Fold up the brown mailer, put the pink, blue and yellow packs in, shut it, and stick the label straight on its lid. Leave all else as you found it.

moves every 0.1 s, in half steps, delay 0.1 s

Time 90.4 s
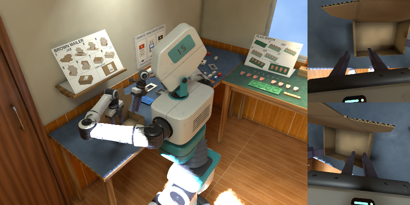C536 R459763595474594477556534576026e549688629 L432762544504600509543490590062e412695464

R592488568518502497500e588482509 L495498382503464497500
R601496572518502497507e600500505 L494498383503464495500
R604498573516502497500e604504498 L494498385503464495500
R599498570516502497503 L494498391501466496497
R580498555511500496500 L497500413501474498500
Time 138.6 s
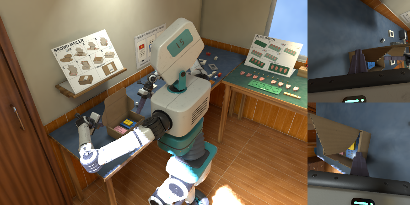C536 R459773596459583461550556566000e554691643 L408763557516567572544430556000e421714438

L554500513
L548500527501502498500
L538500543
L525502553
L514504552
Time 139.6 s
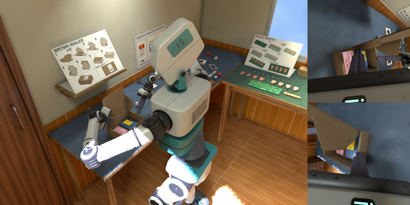C536 R459773596459583461550556566000e554691643 L419763570518567572544429555000e418717447

hold
hold
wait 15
L498504501
L505504488
L509504474
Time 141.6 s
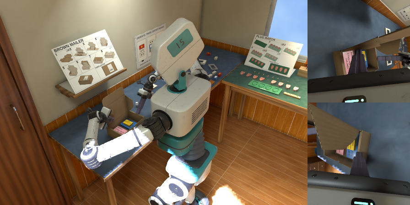C536 R459773596459582461550556566000e554691643 L419763569517567572544429555000e418717447

L500504465
L487502458e509482462
L475500458
L467498460
L466496464
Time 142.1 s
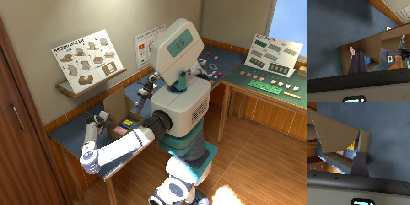C536 R459773596459582461550556566000e554692643 L417762558517567573544429555000e421714437

L470492469
L483494484
L493500496
hold
hold
hold
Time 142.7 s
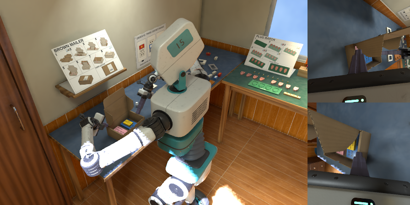C536 R459773596459582461550556566000e554691643 L413760552517567572544429555000e423712432

hold
L495506506
L494508506
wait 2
L501500502498498499500
L512488492493490496500
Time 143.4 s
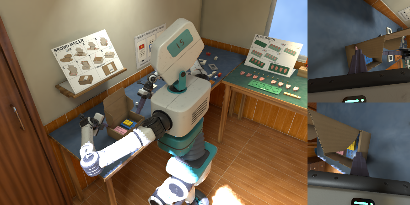C536 R459773596459582461550556566000e554691643 L412761553517567572544429555000e422712433

L527474479486482494500
L540458473478474490500
L546446473475466487500
L540438488474462485500
L529434506476456484500
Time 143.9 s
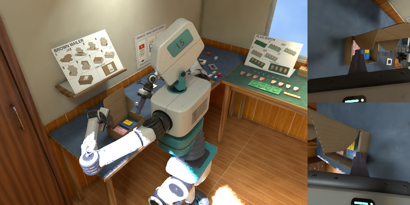C536 R459773596459582461550556566000e554691643 L423749546507578563523437575000e422704431

L518430526476452484500
L511426536476450482500e456454610
L508424541476448482500
L509426543479448486500
L507438550481450487500
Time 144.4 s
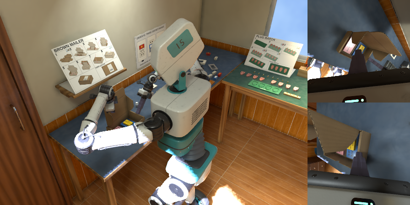C536 R459773596459583461550556566000e554692643 L428728554494590544476456586000e412691459

L501452558483452486500
L493474573486456490500
L488492585489460493500
L484502597491460497500
L481508602493460496500
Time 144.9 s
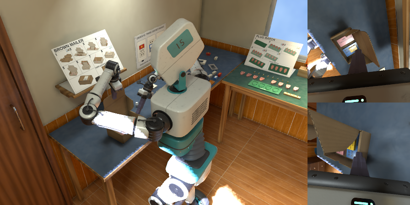C536 R459773596459583461550556566000e554692643 L428718570488595528440471575000e415681484

L484510586495468497500
L487508560498478499500
L489506533500488500500
L491506513
hold
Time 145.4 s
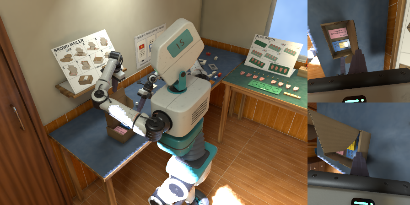C536 R459773596459582461550556566000e554692643 L426719588484597518422476558000e424676506

hold
hold
hold
L495504506
L494504506
hold
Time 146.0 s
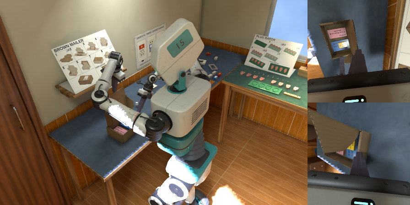C536 R459773596459582461550556566000e554692643 L426719588483597519422475558000e424677506

hold
hold
L495512504
L495520504
L493522504
L495520504
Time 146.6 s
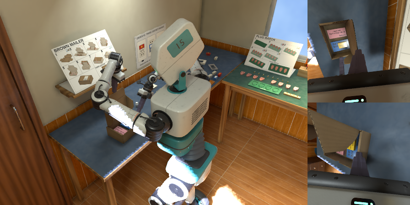C536 R459773596459582461550556566000e554692643 L426721589483597519422475558000e424678505

L505518496
L515518489
L522520483500500500500
L524522482
L522524483500500500500
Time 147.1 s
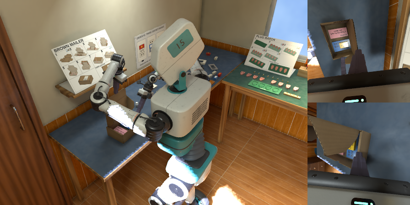C536 R459773596459582461550556566000e554692643 L430721585481596521423473557000e422678502

L520526483500500500500
L520528483501500502500
L520530483501500502500
L518530484502500501500
L518532484503500503500
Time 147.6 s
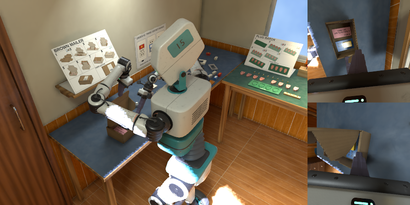C536 R459773596459582461550556566000e554692643 L437723580478595524424468556000e420679498

L516534485503498503500
L515536487504498505500
L513538488504500507500
L511540488504500507500
L511544488503500503500
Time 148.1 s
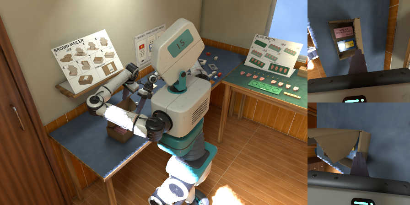C536 R459773596459582461550556566000e554692643 L443728575470591529427459554000e419680496

L511548488
L508552491
L505554494
L496554499
L491554505
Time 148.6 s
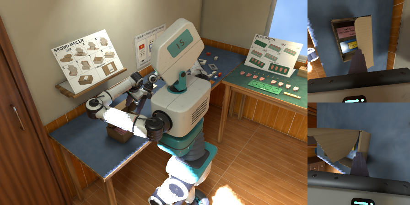C536 R459773596459582461550556566000e554692643 L447739572469590530427457554000e418686496

L486548508
L486538508
L489522505
L494510502
L498488499
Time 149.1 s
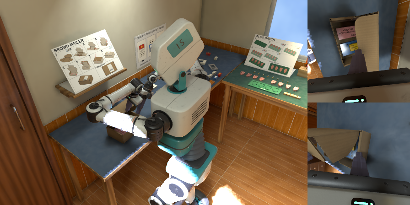C536 R459773596459582461550556566000e554692643 L445748574469590530427457554000e417690496

L501466498
L498454501
L492448507
L483448513
L476450518500500500515
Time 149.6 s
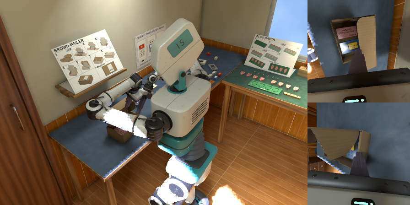C536 R459773596459582461550556566000e554692643 L445736574469590530427457554000e418683496

L471462521
L466472525500498500540
L461478531500498500540
L456480534500500500540
L457484532500500500528
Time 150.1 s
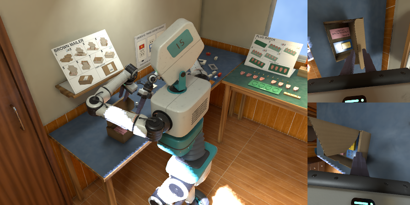C536 R459773596459582461550556566000e554692643 L438727579469590530427458553036e419680497

L463488528
L476494518
hold
hold
hold
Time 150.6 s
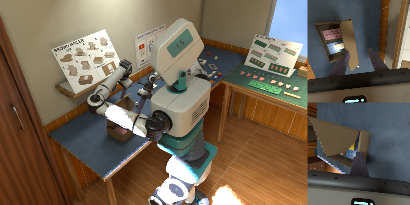C536 R459773596459582461550556566000e554692643 L431723584469590529427458553064e420679498

L488512510
L483520513
L495526504
L510528493
L519530486
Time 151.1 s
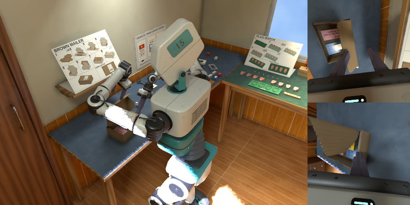C536 R459773596459582461550556566000e554692643 L431727584469590530427457553064e419681498

L522532483
L520534483
L519536486
L517538487
L515540487
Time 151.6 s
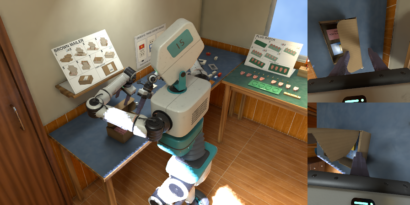C536 R459773596459582461550556566000e554692643 L437735580469590530427457553064e418684497

L512544490
L508544493
L505546494
L505548496
L505546494
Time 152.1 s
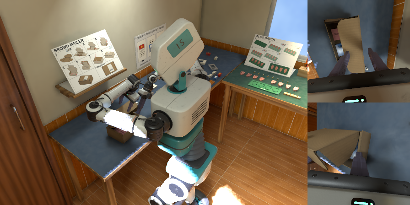C536 R459773596459582461550556566000e554692643 L441745577469590530427457553064e417690496

L508544493
L510544493
L510544493
L510544493
L506544494
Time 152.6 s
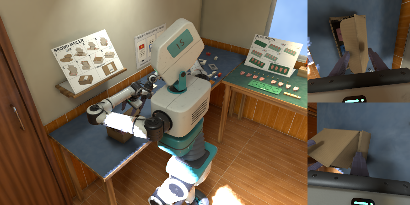C536 R459773596459582461550556566000e554692643 L445756573469590530427457553064e417696496

L505546496
L504546499499500498497
L502542499
L500534500499502498509
L508524493e503504503
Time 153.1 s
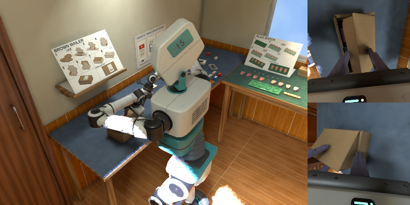C536 R459773596459582461550556566000e554692643 L447765572469590530427457553065e418700496

L519512488
L526510484
L524514484
L517528488
L509538495
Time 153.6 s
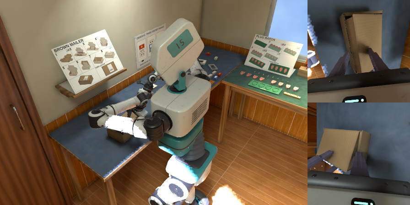C536 R459773596459582461550556566000e554692643 L453769568469590530427457553064e418702497

L504538499
L499532502
L497528503
L497524503
L499520502
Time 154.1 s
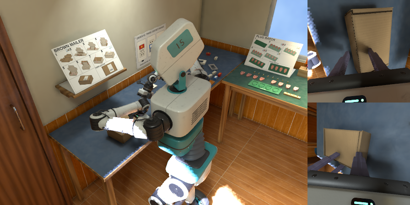C536 R459773596459582461550556566000e554692643 L454777567469590530427457553064e419706498

R505542503 L499514502
R506526505 L498496501
R509506508 L498474499
R515486514506502494500 L492448488
R523466522508506493500 L488436474
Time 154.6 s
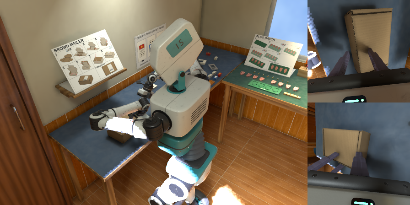C536 R460773597460584462551555566000e554691643 L454775567469590530427457553064e418705498

R527458525509512495500 L484444469
R528468525506512494500e533470498 L484460474
R518484518503508495500e518482499 L491480484
hold
R500502500
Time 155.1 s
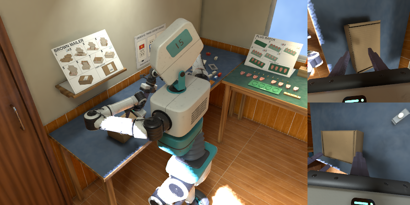C536 R466764602462587470559548565000e561685643 L451762560470591530427458554064e415698490

hold
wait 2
L500500500
R504500499 L503498497
hold
R502500499
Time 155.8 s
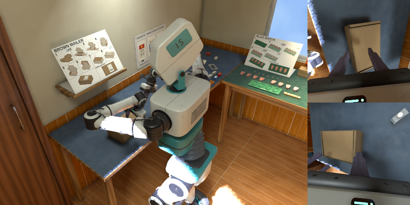C536 R467764602462588470560548564000e562685643 L451762560470591530427458554064e415698490

hold
hold
B500500499
B500500495
B500500489
B500500483
